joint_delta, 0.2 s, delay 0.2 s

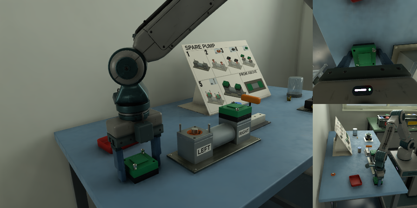R joints -29 34 22 97 -16 52 56, 435 371 13, 0 -1 -100, 2 -100 1, 77. Torso joints 430. Base. Camera 44 563 275, 82 -51 -26, -55 -83 -6

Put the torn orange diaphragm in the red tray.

R512450511480524567480460 B500500500
